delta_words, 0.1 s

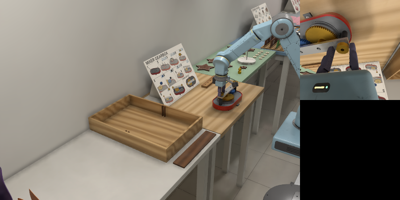R 359 745 1502, 0 100 0, -60 0 -80, 40. Base. Camera 1702, -2 46 89, 100 4 0

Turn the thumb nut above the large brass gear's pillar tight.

R right 7 near 4 ccw 27 B500500500
